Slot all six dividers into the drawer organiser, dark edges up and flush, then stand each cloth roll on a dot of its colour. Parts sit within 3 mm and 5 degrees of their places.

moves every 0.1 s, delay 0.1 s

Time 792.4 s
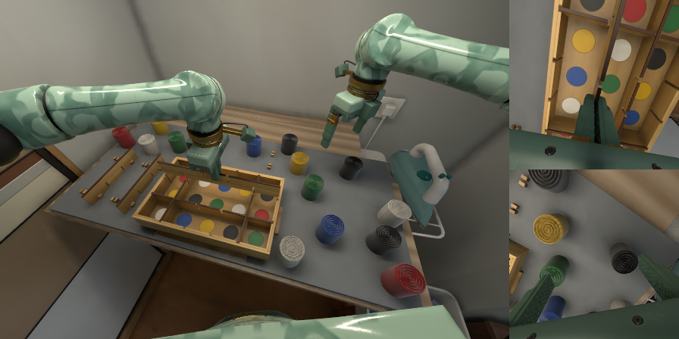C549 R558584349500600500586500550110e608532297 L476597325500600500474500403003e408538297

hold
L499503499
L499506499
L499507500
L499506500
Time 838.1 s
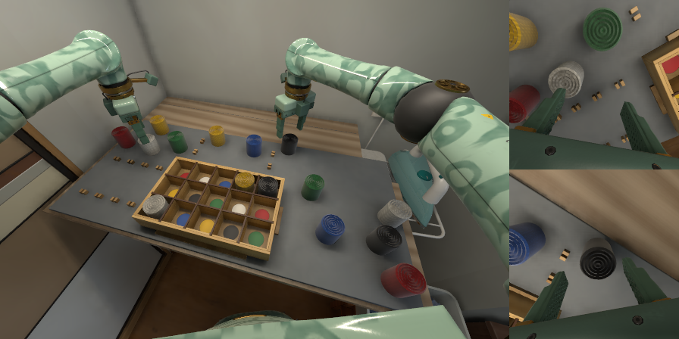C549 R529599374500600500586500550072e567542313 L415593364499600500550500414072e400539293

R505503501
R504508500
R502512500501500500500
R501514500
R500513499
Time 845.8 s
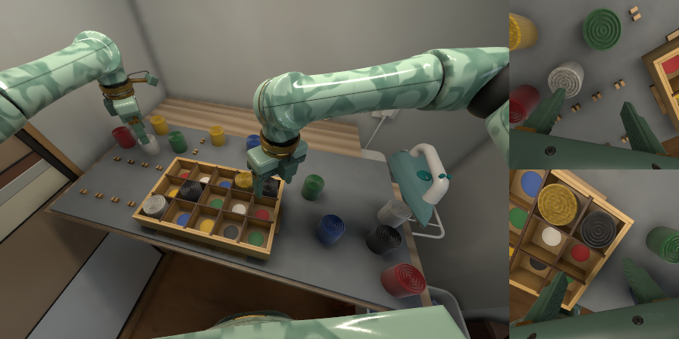C549 R510592315500600500587500550072e581528310 L415593364499600500550500414072e400539293

hold
B500500499
B501503491
B502507476
B502512459
B503516446
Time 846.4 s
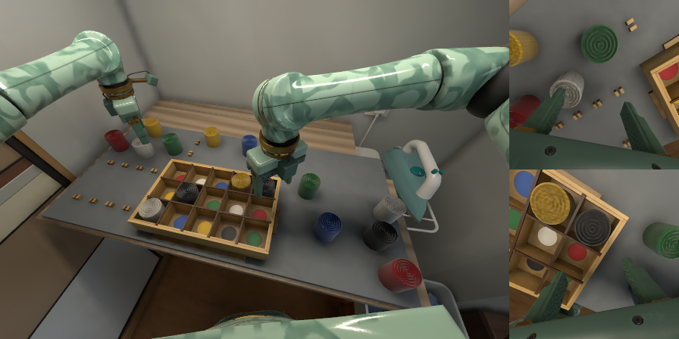C549 R510593315500600500587500550072e581528310 L415593364499600500550500414072e400539293

B504518437
B505519434
B505518436
B504516444
B503513456
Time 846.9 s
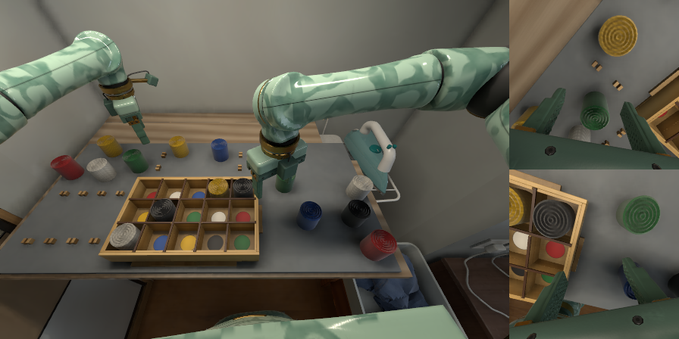C549 R510593315500600500587500550072e581528310 L415593364499600500550500414072e400539293

B502508471
hold
hold
hold
hold
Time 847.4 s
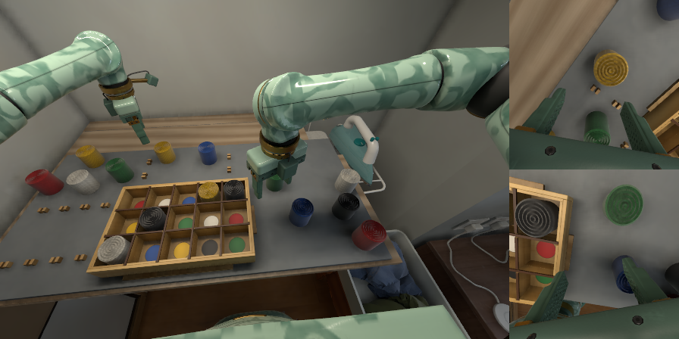C549 R510593315500600500587500550072e581528310 L415593364499600500550500414072e400539293

hold
hold
L502500499
L511500499500498500500
L523502499500495500500
L538503499500492500500
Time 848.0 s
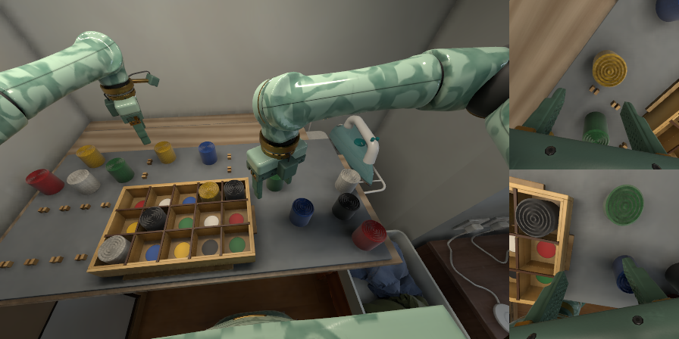C549 R510593315500600500587499550072e581528310 L418594364499600500552500415072e401539293

L549504498500490500500
L553504498501488500500
L554505498501488500500
L553505498500489499500
L551505498500489499500
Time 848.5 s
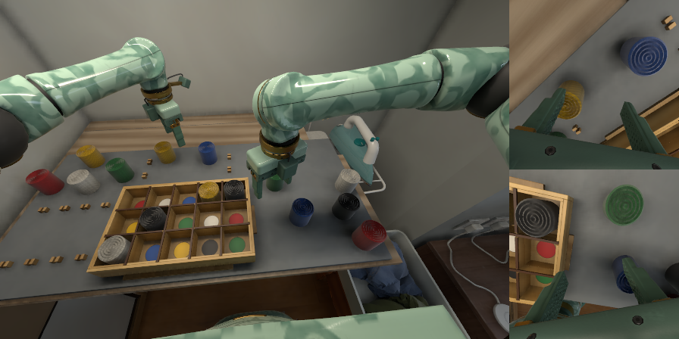C549 R510593315500600500587499550072e581528310 L445596363499600500568501427072e413539299

L542504498500491499500
L530502499500494500500
L515500499500497500500
L505500499
hold
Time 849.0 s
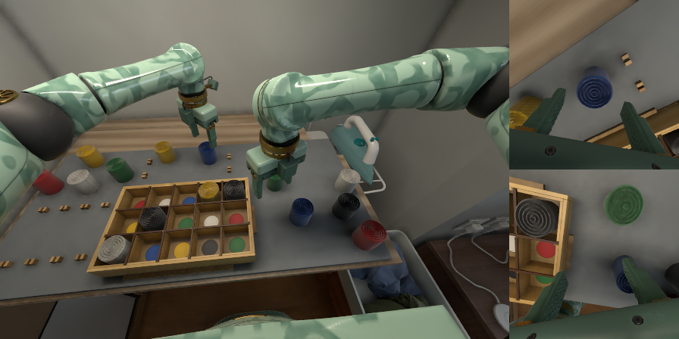C549 R510593315500600500587500550072e581528310 L461598362499600500577500436072e422539301

hold
L500508501501500499500
L500517501e500507500
L499519501
L499516500
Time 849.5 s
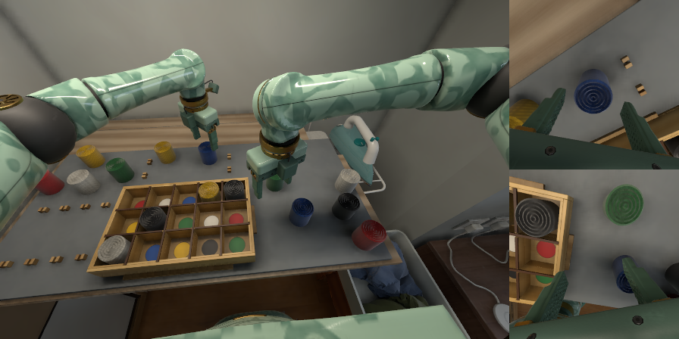C549 R510593315500600500587500550072e581528310 L461603363500600500577500436072e422542301

L500511499
L500506499
hold
hold
L500500500500500500464
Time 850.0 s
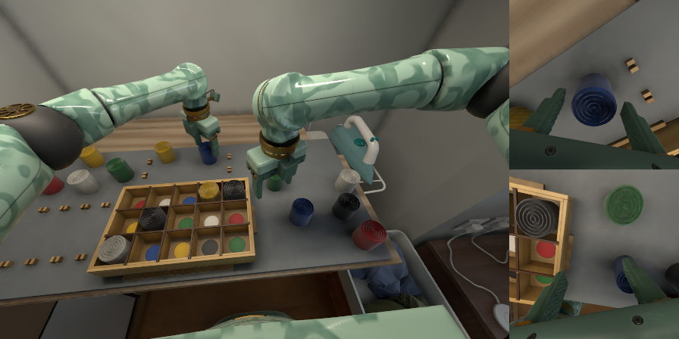C549 R510593315500600500587500550072e581528310 L461607363500600500577500436072e423544301

hold
hold
hold
hold
hold
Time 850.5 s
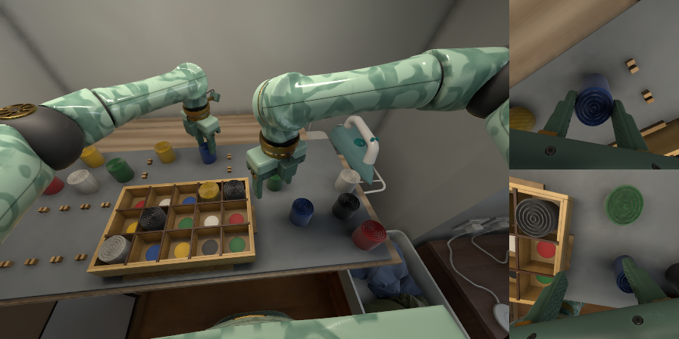C549 R510593315500600500587500550072e581528310 L461608363500600500577500436043e423544301

hold
hold
L500490498500500500492
L499478496
L498468486
L496464475500500500504
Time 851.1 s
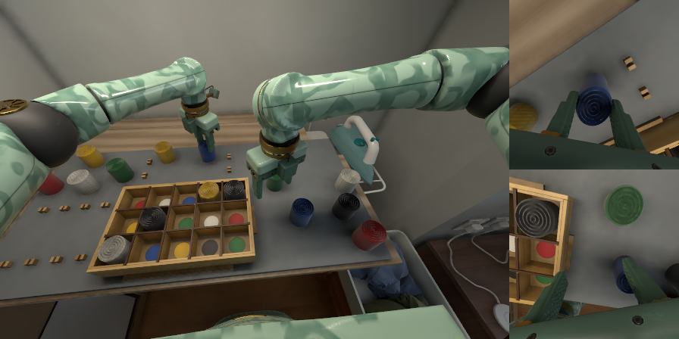C549 R510593315500600500587500550072e581528310 L461602361500600501577500436041e418539300

L493468464
L492477456
L492486452
L492492450
L491495449
